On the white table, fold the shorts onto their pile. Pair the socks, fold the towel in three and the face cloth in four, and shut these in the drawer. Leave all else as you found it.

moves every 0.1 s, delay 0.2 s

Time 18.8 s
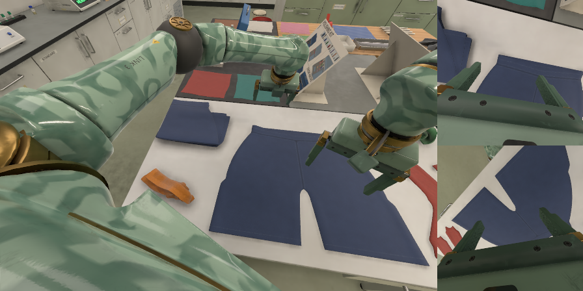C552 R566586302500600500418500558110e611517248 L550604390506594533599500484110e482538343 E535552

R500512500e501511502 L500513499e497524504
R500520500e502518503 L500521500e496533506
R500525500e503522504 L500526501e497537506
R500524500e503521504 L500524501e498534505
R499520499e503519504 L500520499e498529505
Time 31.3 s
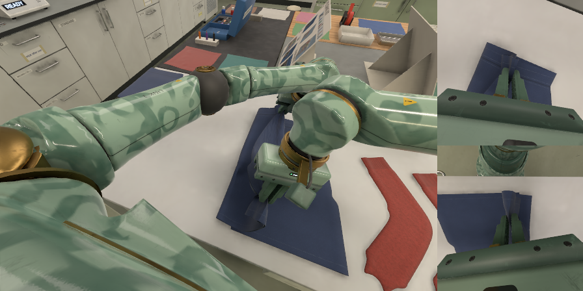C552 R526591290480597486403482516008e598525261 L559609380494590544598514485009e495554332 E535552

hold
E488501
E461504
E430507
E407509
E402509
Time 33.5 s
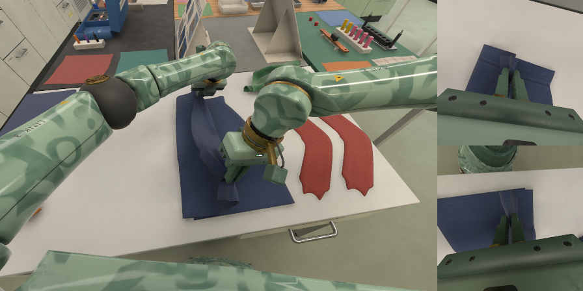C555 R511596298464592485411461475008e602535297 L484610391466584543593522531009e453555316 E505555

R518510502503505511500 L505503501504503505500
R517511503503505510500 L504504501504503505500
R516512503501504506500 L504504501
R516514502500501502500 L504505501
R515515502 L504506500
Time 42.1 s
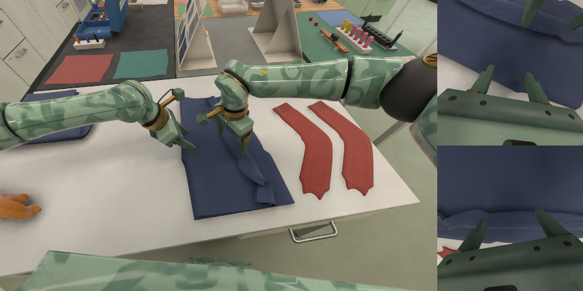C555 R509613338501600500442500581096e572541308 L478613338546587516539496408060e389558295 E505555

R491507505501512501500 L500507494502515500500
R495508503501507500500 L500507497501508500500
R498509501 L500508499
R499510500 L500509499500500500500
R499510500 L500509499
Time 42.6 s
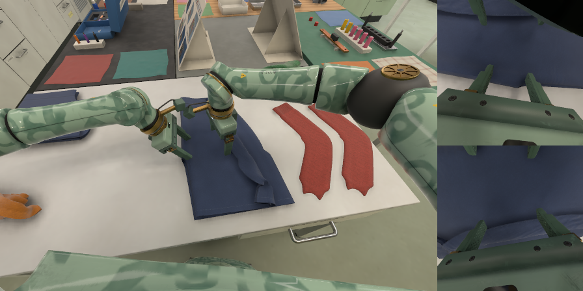C555 R502618342500600500461500592100e563546308 L477617335550587507515500401064e389560294 E505555

R499511500 L500509500
R499511500 L500509500
R500506500 L500506499
hold
hold
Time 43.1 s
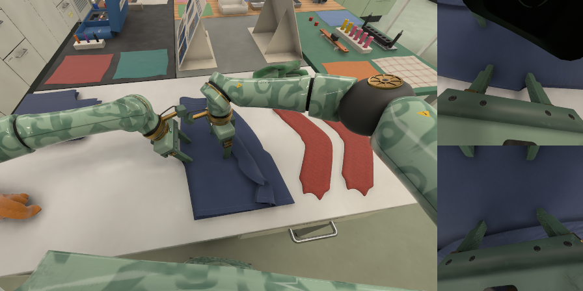C555 R502624342500600500460500592100e562549308 L477623335550587507515500401064e389563293 E505555

hold
R502500501
R504499501
R506499502
R507499503 L501501500
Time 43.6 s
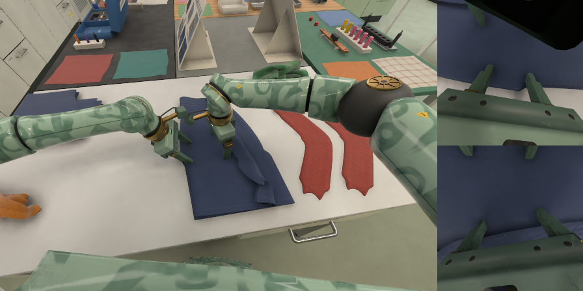C555 R502624343500600500460500592100e562549308 L477623335550587507515500401064e389563293 E505555

R507499503
R507500503
R508500503
R510500504
R511500504
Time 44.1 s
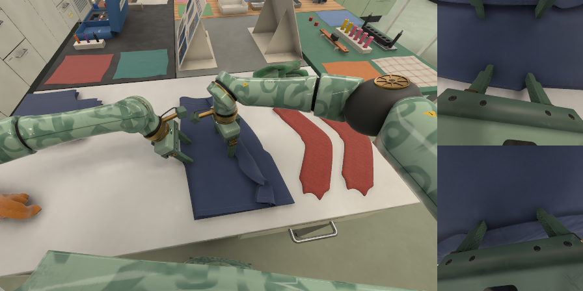C555 R506624344500600500460500592100e565549308 L478623335550587507515500401064e390563293 E505555

R511500504
R512499504
R513499505
R513500505
R514500505
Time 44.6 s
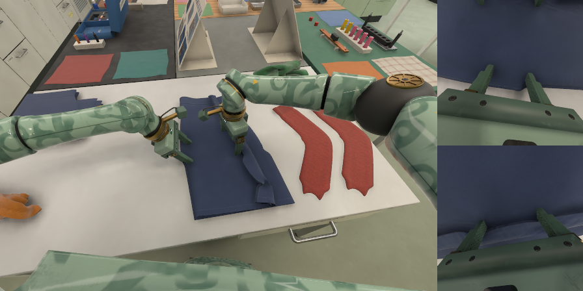C555 R512623347500600500460500592100e569548307 L478623335550587507515500401064e390563293 E505555

R515500506
R515500506
R516500506
R516500506
R511500503
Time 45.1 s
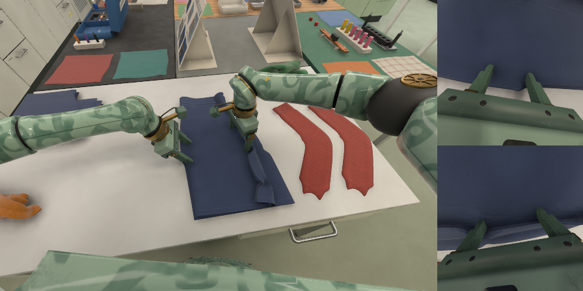C555 R519623350500600500460500592100e573548307 L477623335550587507515500401064e390563293 E505555

hold
R500499500
hold
hold
hold
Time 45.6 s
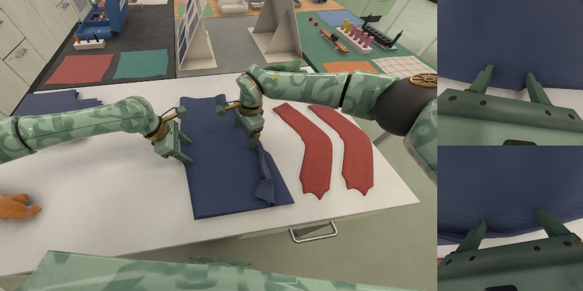C555 R523623351500600500460500592100e576547306 L478623335550587507515500401064e390563293 E505555

hold
R506500499
R512500497
R513499496
R510499494
R508500492500501500500
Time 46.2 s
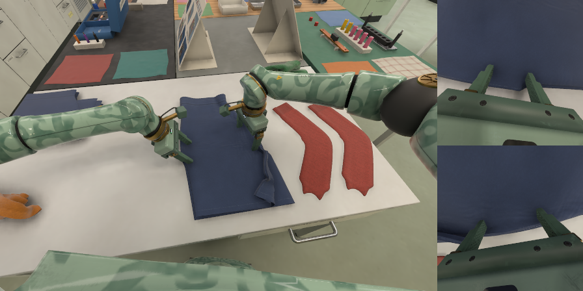C555 R527623350500600500460500592100e580547306 L477623335550587507515500401064e389563293 E505555

R507500490500502500500e512503496
R506499487500502500500
R505500484499502500500
R505500482499503500500
R506500481500503500500
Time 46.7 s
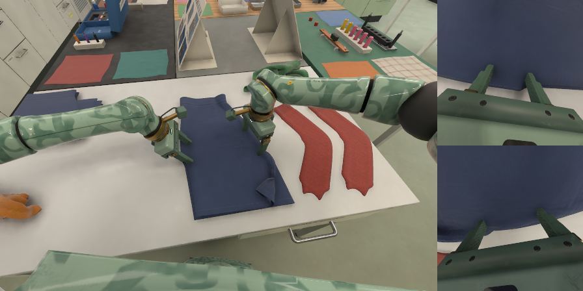C555 R530623344500600500463500593100e586547304 L477623335550587507515500401064e390563293 E505555

R505499480500502500500
R505499480500502500500
R505500481499502500500
R504500482499502500500
R504500483
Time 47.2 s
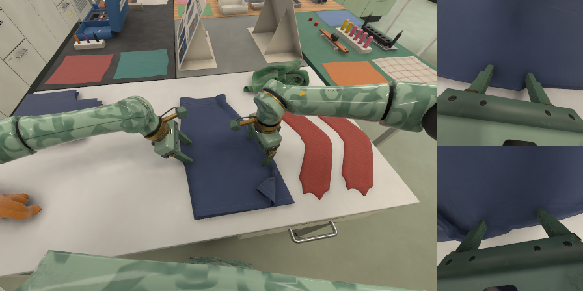C555 R533623334500600500467500594100e594547301 L478623335550587507515500401064e390563293 E505555

R504500483
R504499483
R504499484
R505500484
R504500484
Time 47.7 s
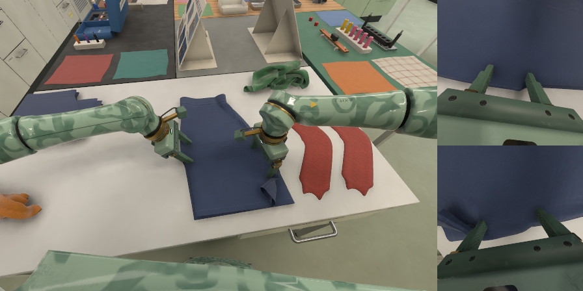C555 R536623325500600500468500595100e599547298 L478623335550587507515500401064e390563293 E505555

R504500484
R504500484
R504500485
R503499486
R502499491
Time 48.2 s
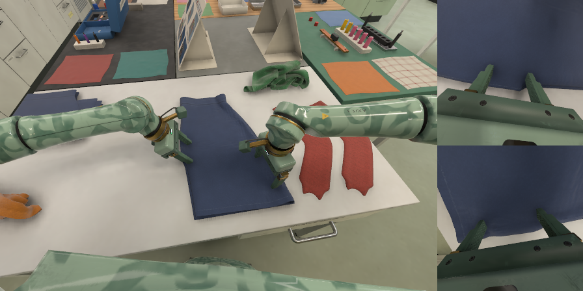C555 R538624317500600500468500595100e604547296 L478623335550587507515500401064e390563293 E505555

hold
hold
hold
R499493502500501502496
R498487505499502504492
R498488508499503505500
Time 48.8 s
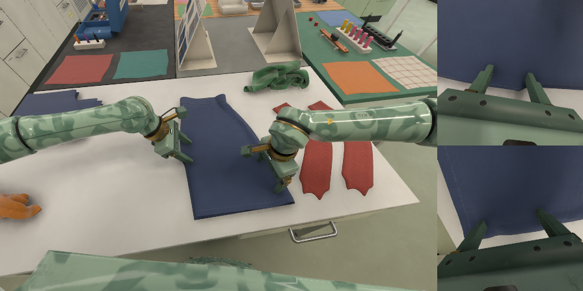C555 R539623315500600500468500595100e605547295 L478623335550587507515500401064e390563293 E505555

R497491511499503505494
R496495516499503506500
R494499521499504507493
R491500527498505507500
R489500532498504508494
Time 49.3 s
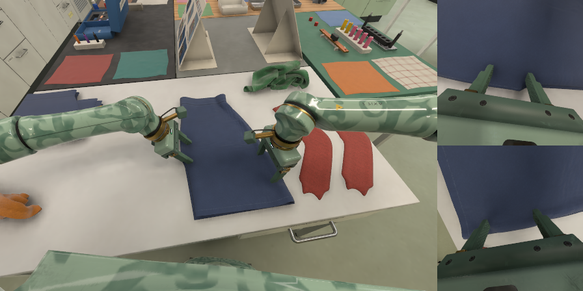C555 R537618320491600498473499596086e607546294 L478623335550587508515500401064e390563294 E505555

R489500534499504508500
R490500532499505508493
R491499525499505508500
R493500517498504507500
R495502510499503504500
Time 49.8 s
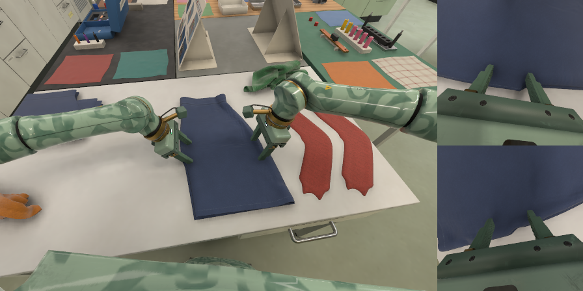C555 R531618337476597496481499598066e601550296 L478623335550587507515500401064e390563293 E505555

R498504505
R499506502
R499508500 L500501499
R499510500 L500502500
R500510500 L500502500
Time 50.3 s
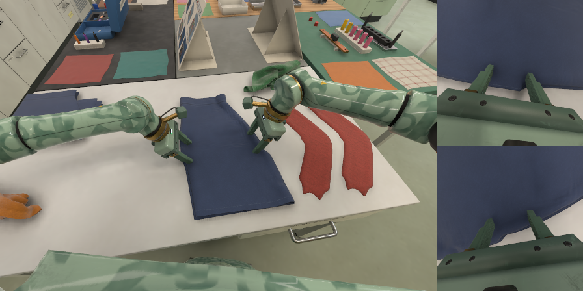C555 R529621342470595495486500599066e598554297 L478623335550587508515500401064e390563293 E505555

R500506500
hold
hold
R500502500500500500495 L500502499500500500495
hold
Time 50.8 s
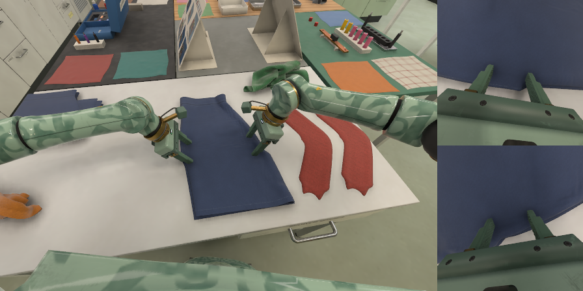C555 R529624342470595496486500599066e598555297 L477623335550586508515500401064e390563294 E505555

R500501500500500500497 L500502500500500500497
hold
R500502499
R500502499500500500497 L500502500499500501497
hold
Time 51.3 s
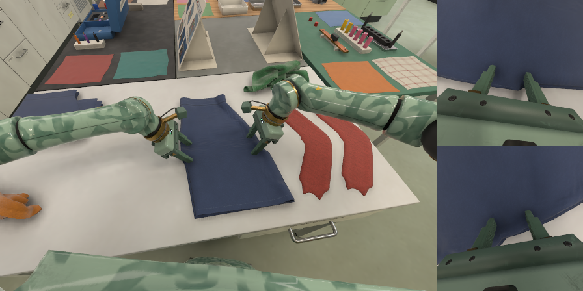C555 R529624343470595496486500599059e598555297 L478623335550586508515500401057e389563293 E505555

hold
hold
R500502500500500500494 L500502500500500500495
hold
L500502499500500500497
hold
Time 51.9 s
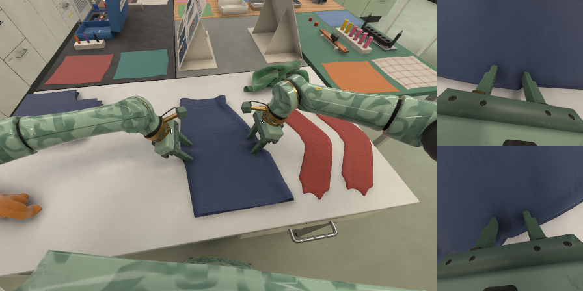C555 R529624343470595496486500599051e598555297 L478623335550586508515500401050e390563294 E505555

R500501499500500500494 L500502500500500500497
hold
L499502500500500501497
hold
R500502500500500500495 L500502499499500500496
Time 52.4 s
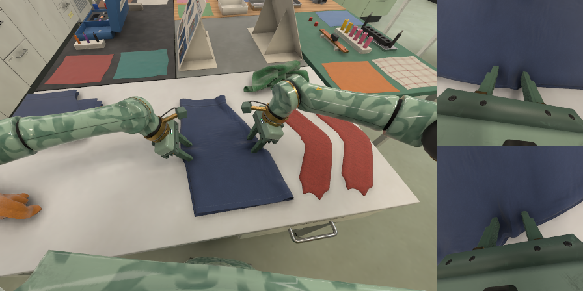C555 R529623342469595496486500599045e598555297 L478623335550586508515500401045e390563293 E505555

hold
R500502499500500500497
hold
R501502499500500500496 L500502500500500501495
hold
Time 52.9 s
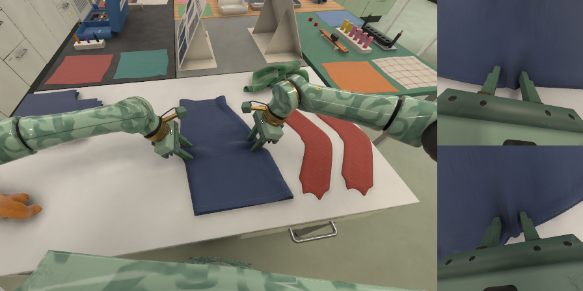C555 R529623342469595496486499599038e598555297 L478623335550586507515500401039e390563294 E505555

hold
hold
R500502500500500499494 L499502500500500500494
hold
hold
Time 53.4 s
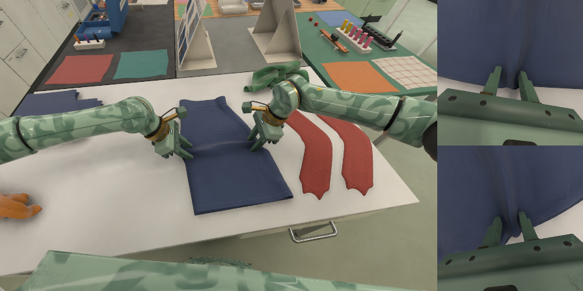C555 R529623342469595496486499599030e598555297 L478623335550587508515500401030e390563294 E505555

hold
R501502500499500500494 L500502499500500500494
hold
R500502499500500500500
hold
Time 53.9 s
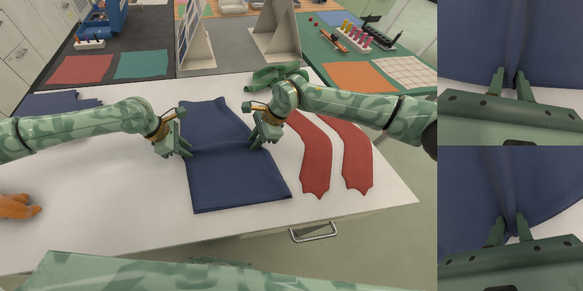C555 R529623343470595495486500599025e598555297 L478623335550586508515500401025e389563293 E505555

R500502499500500500490 L500502500499500501490
R500501500500500500490 L499502500499500501490
R500502500500500500496 L499503500500500501496
R500502499
hold
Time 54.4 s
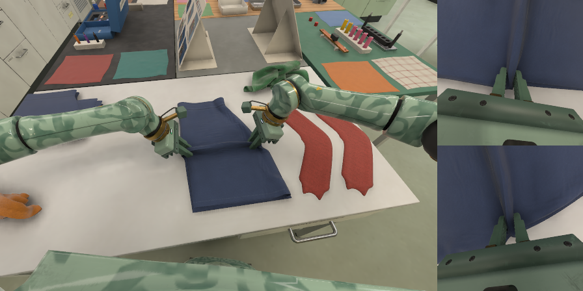C555 R529623343469595496486499599015e598555297 L478623335550586508515500401014e389563294 E505555

hold
R501501499499500500493 L500502500500501500493
R501501499499500500493 L499502500500501500493
R500501500500500500495 L499503500499500501495
R500501499500500499495 L499503500499499501495
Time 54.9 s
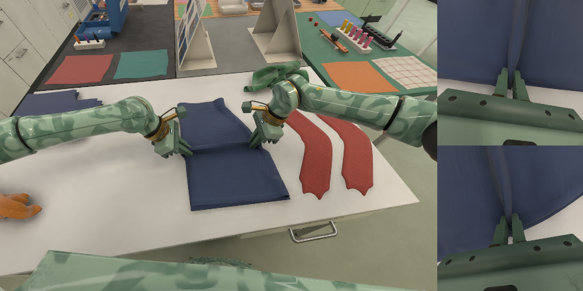C555 R529623343469595496486500599009e598555297 L478623335550586507514500401011e389563293 E505555

L499503500500500500495
L499503499500500500500
hold
L500503500
hold
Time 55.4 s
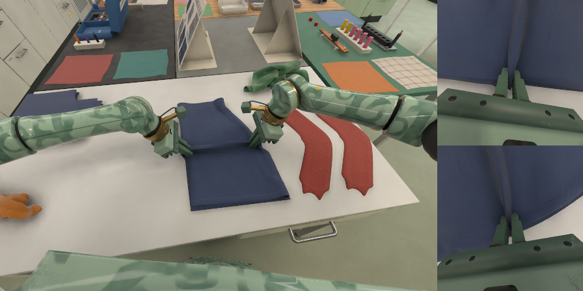C555 R529623343470595496485500599008e598555297 L478623335550586507514500401010e389563293 E505555

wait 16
R501500500 L499501500
R501494500 L499495500
R500486499 L500487500
R500482499 L500482500
R500481500 L499481499
R500481500 L499481499
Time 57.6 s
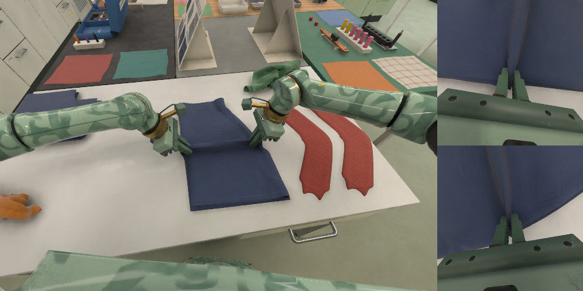C555 R529620342470595496486500599008e598553297 L478619335550586507515500401010e389562293 E505555

R500481500 L500481500
R501482499 L501481500
R501483499 L500482500
R500489500 L500488499
R500496500
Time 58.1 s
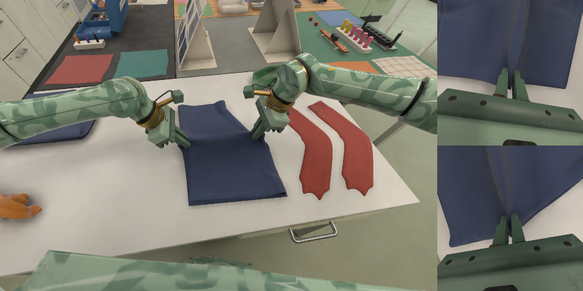C555 R529609342470595496485500599008e600547298 L477608335550586507515500401009e388556295 E505555

hold
hold
hold
R500484500502500501500 L499485500502500501500
R500470501503500501500 L499470501503500501500
R500464501504500500500 L499464502504500501500
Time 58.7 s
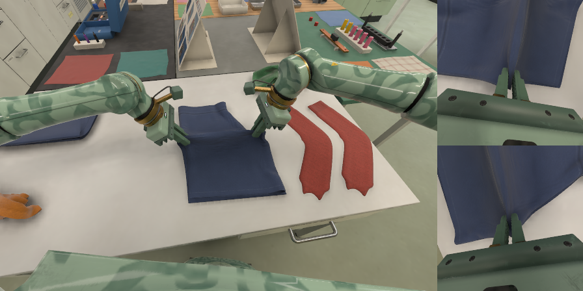C555 R529606342469595497486499599008e601545297 L478605335549587508515501401009e387555294 E505555

R499466502504500500500 L499466503504500500500
R499468503503500501500 L499467504503500500500
R499469503503500501500 L499469504503500501500
R499471503504500500500 L499471504504500501500
R499473503504500500500 L499473504504500500500
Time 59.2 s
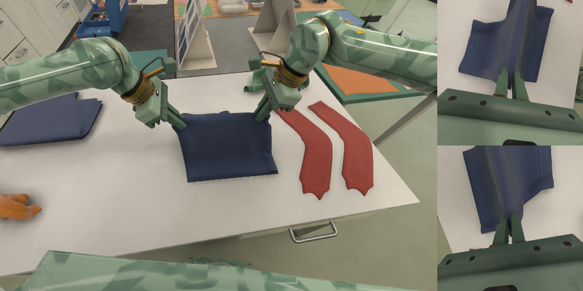C555 R528587344468595503486492599008e602536297 L477587337548586514515508401009e386546296 E505555

R499475503503500501500 L498475505503500500500
R499477504504500501500 L498478506504500500500
R498480506506502500500 L498480507506502500500
R497481507507504500500 L497481508507504500500
R496481509508504500500 L496481512507504500500
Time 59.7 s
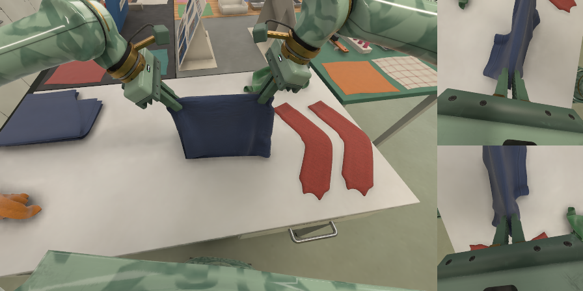C555 R528576346468594510486485598008e603531296 L476575339548585520514515402009e386542296 E505555

R495482511508504500500 L495482515508504500500e500492500
R494482513508505500500 L494482518508505500500
R493483514508505500500 L492483520508505500500
R492483516508505500500 L491484522508504500500
R490484518508505500500 L490484524508504500500
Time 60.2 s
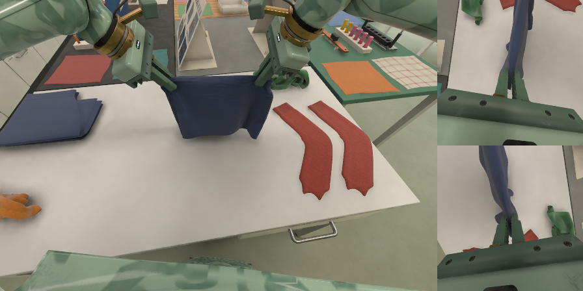C555 R525566352469592526494471596008e601526297 L473565348550582527506528404009e386538296 E505555

R489485519508504500500 L489485527508504500500
R489486520508504500500 L489486529509504500500
R488487522509505500500 L488488531509504500500
R487488523509505500500 L487489532508504500500
R487489523508505500500 L486490534508505500500
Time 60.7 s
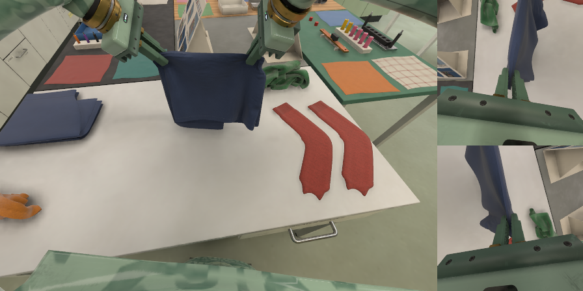C555 R518557364472586543503456590007e593522300 L467557364553577536497544410009e388538298 E505555

R486490524508504500500 L486491536508505500500
R485492525509504500500 L486493537508504500500
R486494524508504500500 L486495535508503500500
R492496514505503500500 L491497521506502500500
R497498504
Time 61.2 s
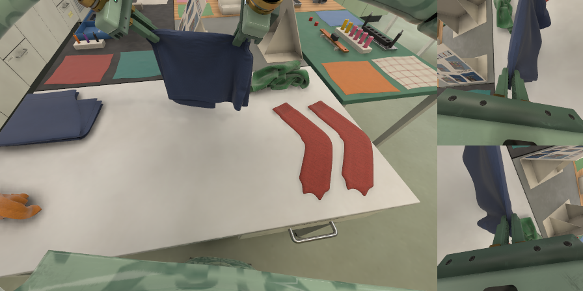C555 R511553377477579556510444582007e582521304 L459553384556572541489556418009e394540303 E505555

L500498499
hold
hold
hold
hold
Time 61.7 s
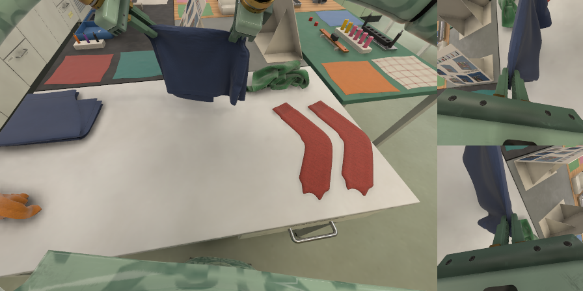C555 R510553379477578558511443581007e580521304 L458553386556571542489557419009e394540303 E505555

R501498498
hold
hold
hold
hold
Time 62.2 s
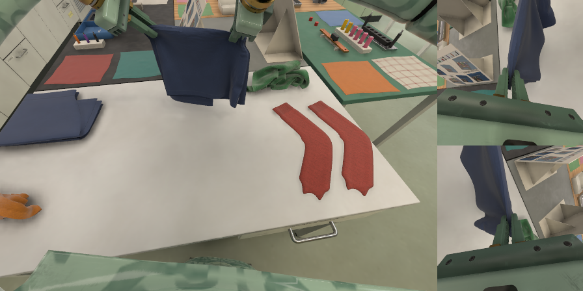C555 R510553378477578558511443581007e581521304 L459553386557571542489557419009e394540303 E505555

hold
hold
hold
hold
hold
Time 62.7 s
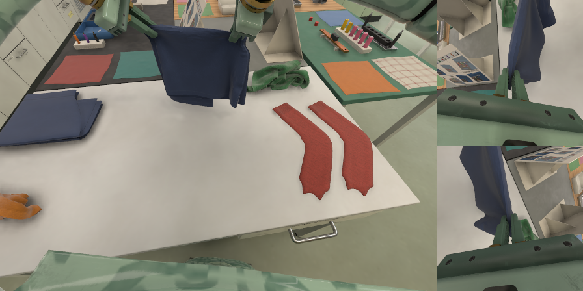C555 R510553379477578558511443581007e581521304 L459553386557571542489557419009e395540303 E505555

hold
hold
hold
hold
hold
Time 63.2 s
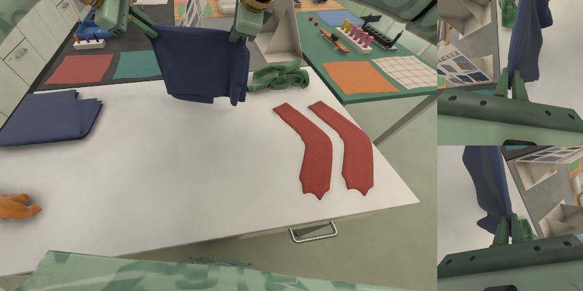C555 R510553379477578558511443581007e581521304 L459553386557571542489557419009e395540303 E505555

hold
hold
hold
hold
hold
